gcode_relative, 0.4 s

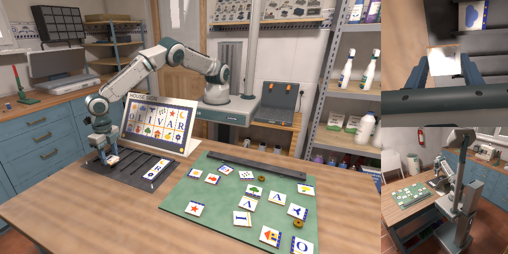R 695 -202 76, 0 0 -100, -100 -5 0, 49. Base. Camera 1148 423 531, -79 -44 -43, -47 88 -3

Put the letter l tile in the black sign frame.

G91 G1 X13.2 Y-42.7 Z-24.5 A-0.1 B-0.1 C-1.4 S38.9
